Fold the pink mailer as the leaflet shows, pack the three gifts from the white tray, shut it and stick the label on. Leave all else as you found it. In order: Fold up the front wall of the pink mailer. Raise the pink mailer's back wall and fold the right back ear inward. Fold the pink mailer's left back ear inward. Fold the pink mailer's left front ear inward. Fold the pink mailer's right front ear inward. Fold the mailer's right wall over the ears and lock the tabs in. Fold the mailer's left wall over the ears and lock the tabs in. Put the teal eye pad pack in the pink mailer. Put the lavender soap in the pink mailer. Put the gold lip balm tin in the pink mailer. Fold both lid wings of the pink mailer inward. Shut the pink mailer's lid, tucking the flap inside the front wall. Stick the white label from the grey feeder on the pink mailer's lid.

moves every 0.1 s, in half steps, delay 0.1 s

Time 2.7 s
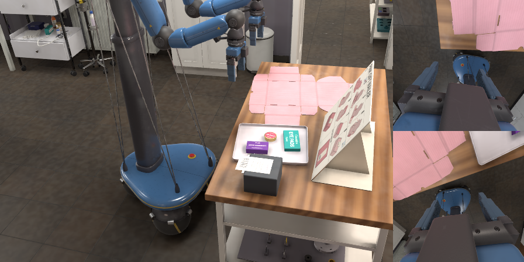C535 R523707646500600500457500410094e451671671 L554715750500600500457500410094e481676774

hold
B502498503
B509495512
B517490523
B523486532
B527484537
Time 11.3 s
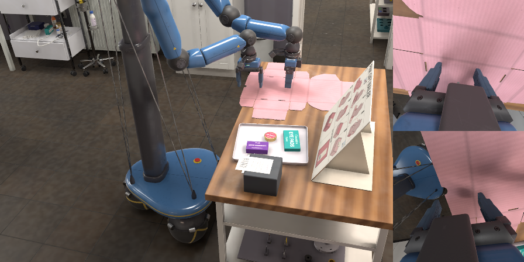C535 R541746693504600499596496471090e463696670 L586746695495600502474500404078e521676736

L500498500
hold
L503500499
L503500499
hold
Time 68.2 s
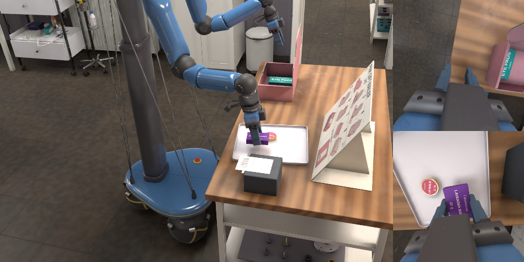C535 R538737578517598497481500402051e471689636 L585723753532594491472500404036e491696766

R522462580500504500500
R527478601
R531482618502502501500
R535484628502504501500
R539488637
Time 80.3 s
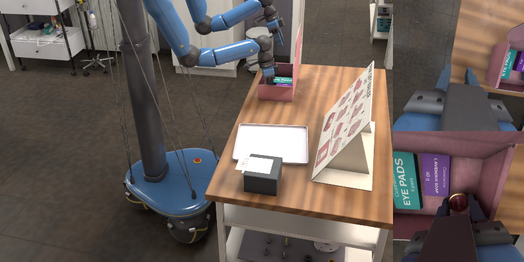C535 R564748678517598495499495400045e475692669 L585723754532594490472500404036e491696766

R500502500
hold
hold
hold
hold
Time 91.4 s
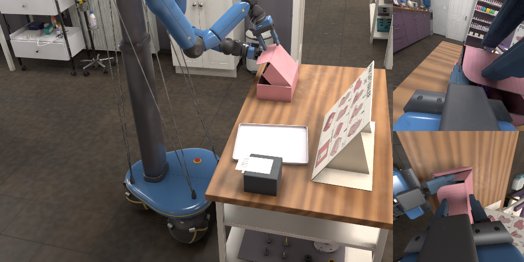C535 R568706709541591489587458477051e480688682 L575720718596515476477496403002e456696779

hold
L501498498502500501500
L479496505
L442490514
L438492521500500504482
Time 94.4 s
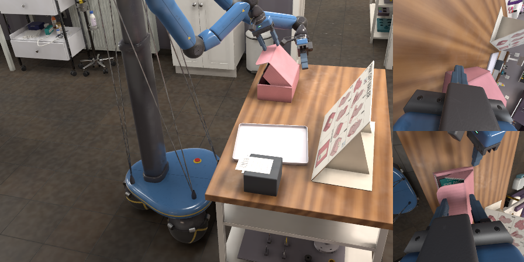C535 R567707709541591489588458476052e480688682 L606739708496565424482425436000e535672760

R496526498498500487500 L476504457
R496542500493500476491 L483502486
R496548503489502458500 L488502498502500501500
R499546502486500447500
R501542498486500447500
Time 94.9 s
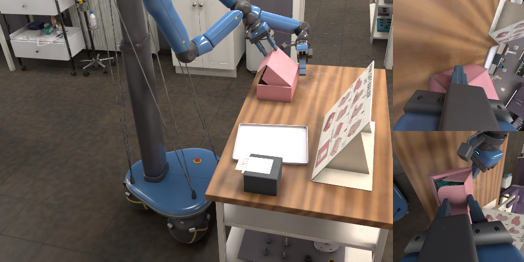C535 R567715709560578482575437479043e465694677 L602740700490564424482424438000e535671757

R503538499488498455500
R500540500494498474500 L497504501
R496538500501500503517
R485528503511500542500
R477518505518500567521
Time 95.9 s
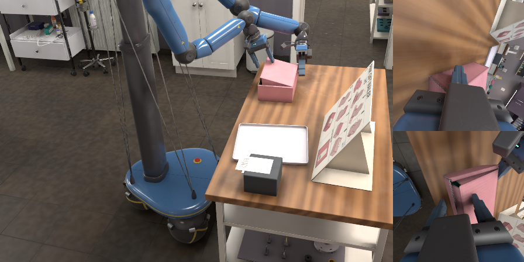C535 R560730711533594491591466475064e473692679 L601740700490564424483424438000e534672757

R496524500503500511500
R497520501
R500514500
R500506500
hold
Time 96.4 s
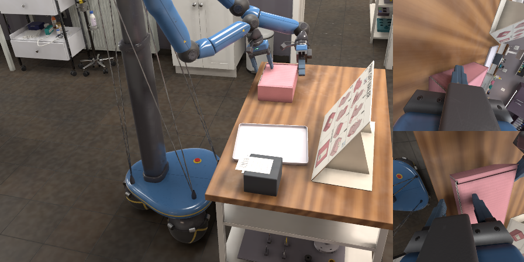C535 R560735711526596493593473475064e474691679 L601740700490564424483424438000e534672757

hold
R500478500500500500470 L511486508500500500533
R498458492 L524470522
R488462448499502497500 L524456547
R475478400498502495500 L517452569
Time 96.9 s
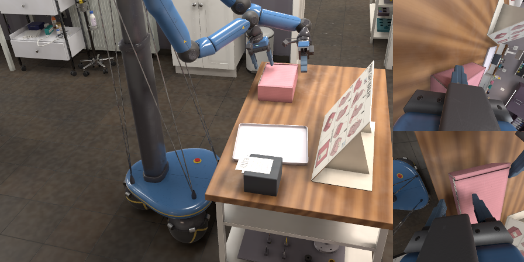C535 R559729709527596493593472474063e474691679 L605736703490564424483424438005e536670758

R471484379498500495500 L510452574
R470486376497500494500 L505456566501502498500
R470488376497500494500 L499468556511506492500
R471490377497500494500 L495480547522512485500
R471492377497502494500 L489488542534518475500
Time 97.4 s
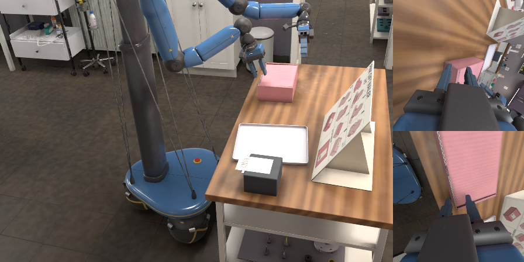C535 R551725676532594492591467475034e459696667 L606725722491569428477428434033e533674766

R470492376497502494500 L483490539542522468500
R470492376497500494500 L478490536546524466500
R470492376497500494500 L472490535547524464500
R470494376497502494500 L467494532547524464500
R470496376497502494500 L463496530546524466500
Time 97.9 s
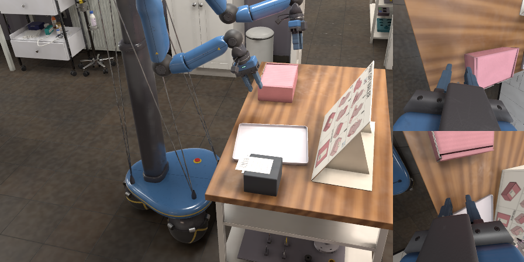C535 R541723638539592490588460475034e447698663 L600721734508594467443477421033e518685762

R471498377496502491500 L459498525546524466500
R472498375496502491500 L458498518543522467500
R471498374495500493500 L472498510527514480500
R471498374495500493500
R471498377496502491500
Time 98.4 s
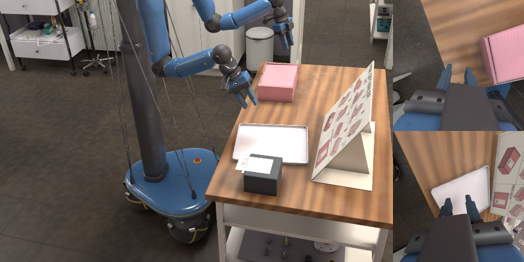C535 R534722607545588488585453476034e447698661 L591720738526596492430513429033e504692760

R471498377496502491500 L503502499500500500500
R470500376497502489500
R464500378494502485500
R454500379492502477500
R445504383490500469500
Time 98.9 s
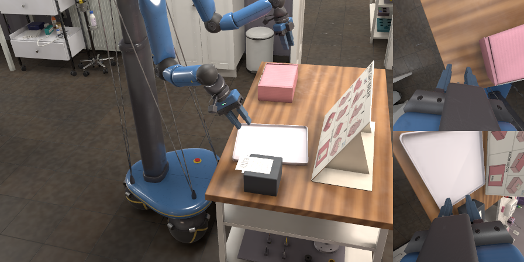C535 R523722570558580484577440477034e452696648 L592721738526596492430513430033e503692760

R444508385489500466500
R450512388489502466500
R460522394488502464500
R470532401486502458500
R479526429489502466500
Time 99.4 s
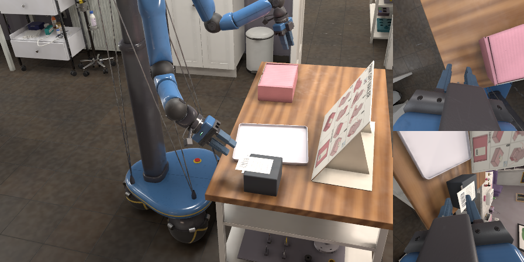C535 R511728541582553477551415485034e449692633 L592721738526596492430513430033e503692760

R488510468 L500500500
hold
hold
hold
hold
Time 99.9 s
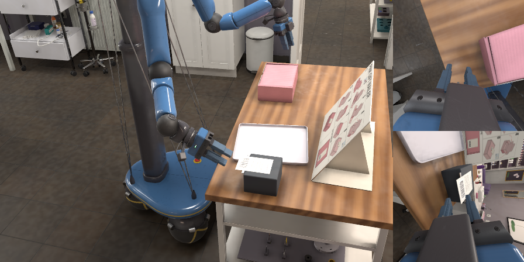C535 R509729537584547475545412487034e448691630 L592721738526596492430513429033e503692760

R529504497
R556504494
R558502491
R544500490
R523500495
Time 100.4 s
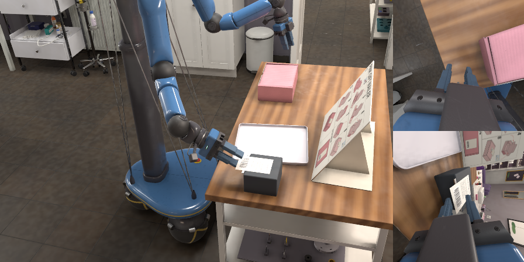C535 R520730535584547475545412487034e452690627 L592721738526596492430513430033e503692760

hold
R503500499501500498466
hold
hold
hold
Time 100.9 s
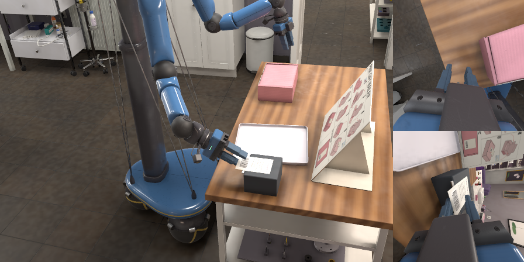C535 R521730534585547475545412486024e453689626 L592721738526596492430513430033e503692760

hold
hold
hold
hold
hold
hold
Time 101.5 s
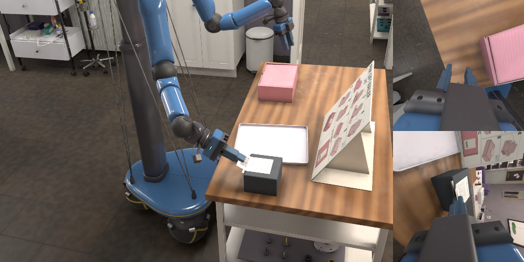C535 R521730534585547475545412486000e453689626 L592721738526596492430513430033e503692760

R497498501
hold
hold
R496492503
R499484502
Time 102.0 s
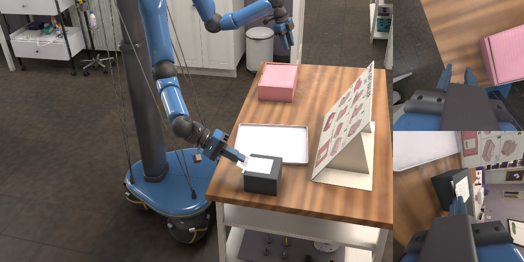C535 R521729534585547475545412486000e453689626 L592721738526596492430513429033e503692760

R502468501
R508450498499500502500
R515430494500500504500
R524420502502500508500
R546442537506500515500
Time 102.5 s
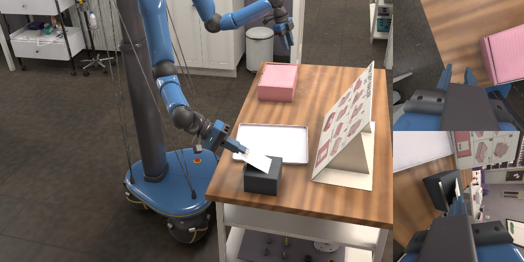C535 R523718534584548475546412486000e453689626 L592721738526596492430513430033e503692760

R567472578507500520500
R561486602506500519500
R543486608503498515500
R532484613502498513500
R525484616504500509500
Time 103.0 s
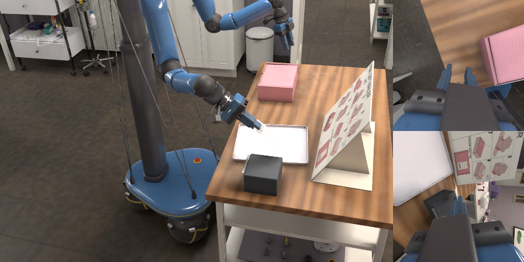C535 R538708558574563477561423482000e457694640 L592721738526596492430513429033e503692760

R522486617503498506500
R522488617503498506500
R524494618
R524498618501498498500
R522502617498498492500
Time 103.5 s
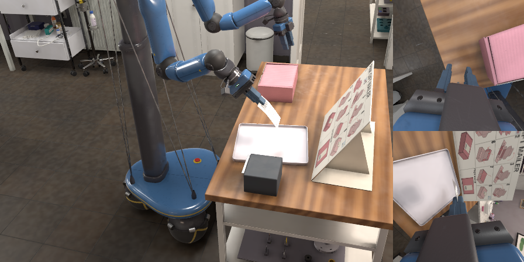C535 R545705591570568479565427480000e450697657 L592721738526596492430513430033e503692760

R522506617496498486500 L499498497
R522510617496498482500 L495500479501500503500
R523510615496498482500 L493500459503500506500
R525510616495498484500 L495500451502500508500
R525510616495498484500 L495502451501500510500
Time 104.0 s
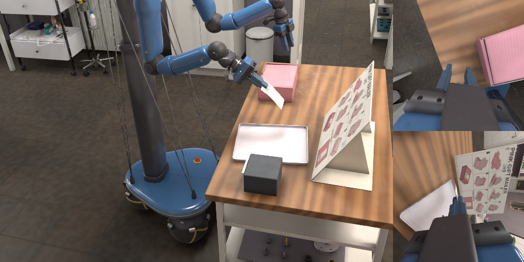C535 R551707624579557476555418484000e433697667 L591721732523597494430512430033e506691757

R525510616497498485500 L495500451502500508500
R524510618497498485500 L492500452502500508500
R522510617496498482500 L492500452501500510500
R523512615495498479500 L494500453501500510500
R525516616495498477500 L495500451502500508500
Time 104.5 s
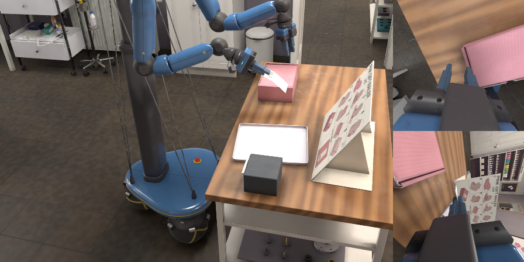C535 R558710656587543475541410489000e429697661 L589721719515599496429507430033e511687750

R525518616494498474500 L495502451502500508500
R525520616493500471500 L495500451502500508500
R523520608493500471500 L494500456502500508500
R514512567496498482500 L496500475
R505502521 L498498492499500502500
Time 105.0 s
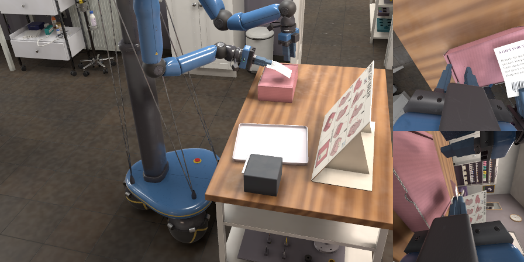C535 R564715687595518473517402495000e441698662 L588722706507600499429504430033e515683744

L498498499
hold
hold
hold
R501500498
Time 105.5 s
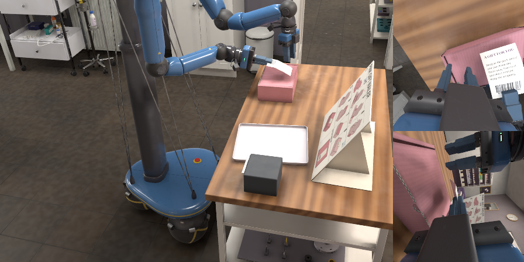C535 R565715688595517474517401495000e441698662 L587721706507600498429504430033e516683744

R501500498
R501500498
hold
hold
R500514500 L496500475
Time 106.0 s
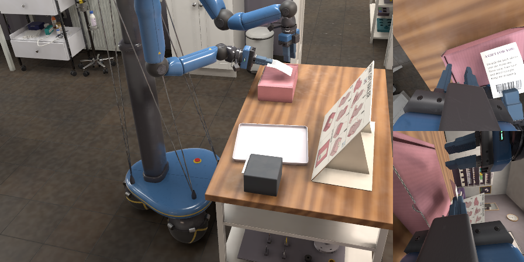C535 R565715687595517474517402495000e441698662 L588722706507600498429504430033e516683744

R498530499 L494500449
R498530499500502500500 L491500438
R498524499 L487504436
R495524502500500504500 L484510437
R491526504502500508500 L486516442
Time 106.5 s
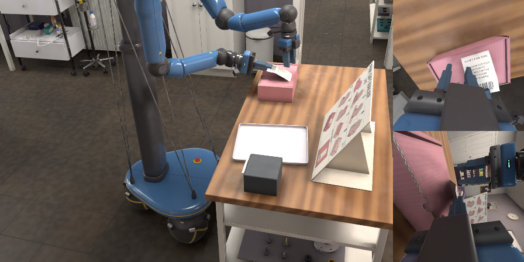C535 R564723687594518473518402495000e442698662 L585723690507600499429504430033e516679736

R491526504502500508500 L488524455
R493524501502500508500 L491530470
R496514500 L494530485
R499504502501500503500 L498524495
L500518500
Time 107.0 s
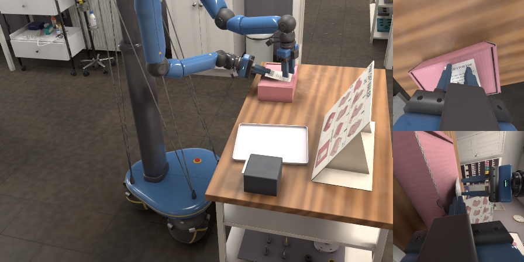C535 R563728688593524473523403493000e442698662 L583730682507600499429504430033e516678733

R500498500500500500512 L500514500
L500512500
R498496499500500500513 L499514502
L499514502
hold
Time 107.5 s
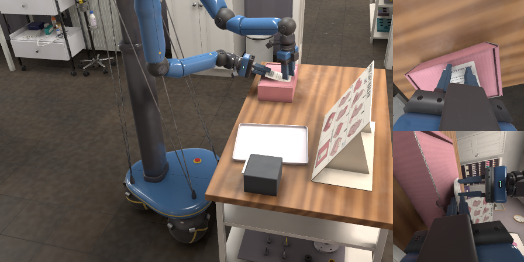C535 R563727688593524473523403493013e442698662 L583732682507600498429503430033e516678733

R503500499
hold
hold
hold
hold
R466492504500500500527
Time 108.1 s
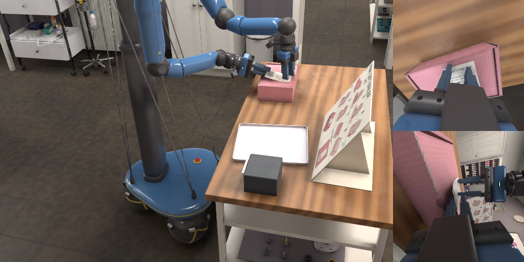C535 R563727688593524473523403493013e441698662 L583732682506600498429503430033e516678733

R434482505 L499512502501500498513
R436478476502500505500 L496502503
R454474443504500514500 L489494503
R475470425506500522500 L473494508500496500500
R487466420507500529520 L459498512500492500500
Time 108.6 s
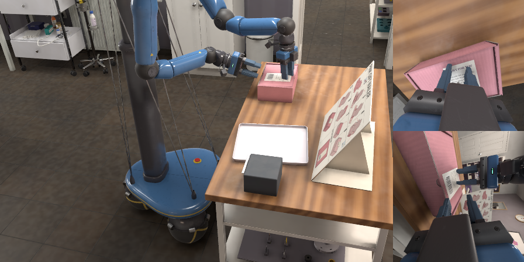C535 R549722680591532474531405491040e426696654 L581731683507600498429503430037e513680734

R490466419508500532500 L467510510500494500500
R491470417509502534500 L488514505
R492476416511502542500 L496502503
R494480415513500548500 L491494504502496501500
R496482416514500549500 L474492506500484500500
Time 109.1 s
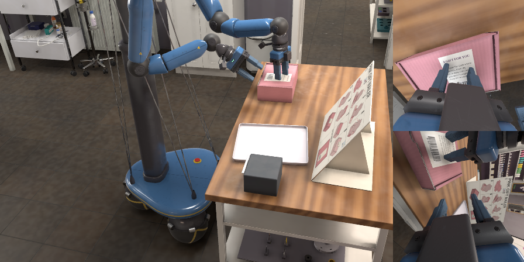C535 R546714659577560477558420483060e424696661 L575732685507600498432503427046e510683736

R492486423513500546500 L458498511499474502500
R492490452507500529500 L470510509499482502500
R496496486500500512500 L489518503
L495502502500498500500
L491492504500496500500
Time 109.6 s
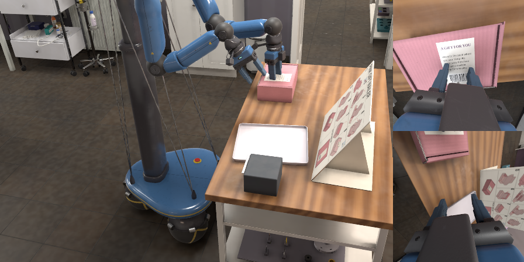C535 R545711644555582485579443478060e442698664 L569732686507600498442502418045e505686739

L476490507500484500500
L459498512499472502500
L467512510497478501500
L487520502
R500500500 L498514499
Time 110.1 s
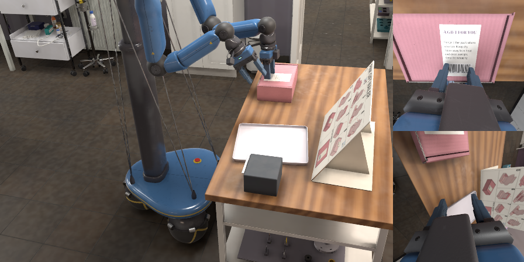C535 R545711644554583484579444478060e442698664 L562733688507600498456501410045e500690742

L500514500502500501500
R502502496502500501500
hold
hold
L506478506500504496514
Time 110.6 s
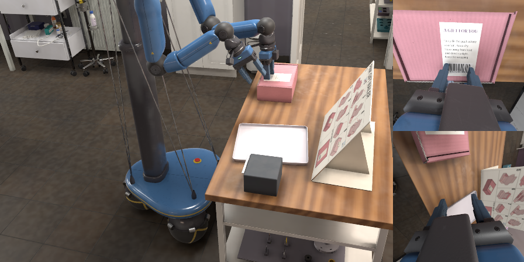C535 R544711644554583485580444477060e442698664 L562733688507600498456501410045e500689742

L515446515500508491500
L525436539499512486500
L530446566498516478500
L532456588497518476500
L532462600499518477500
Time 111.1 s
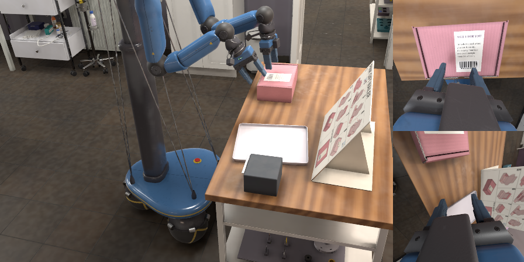C535 R545711643554583485580444477060e442698664 L568720699520598495447506415059e497692749

L530470599500518479500
L529476593501516482500
L528478591502514483500
L525480591501512485500
R500500500 L525484591501512485500
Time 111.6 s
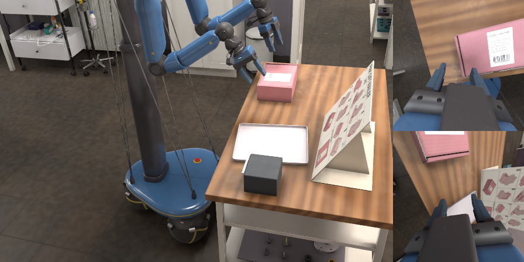C535 R545711644554583485580444477060e442698664 L575712723534593490437515424059e491695759

L524490586503512486500
L514494553
hold
L500500500501500498500
hold
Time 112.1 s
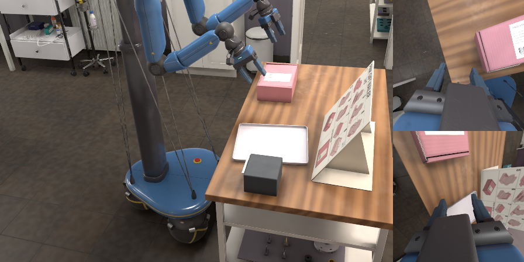C535 R545711644554583485580444477060e442698664 L580710741542590488433522429059e487696764

hold
hold
hold
hold
hold
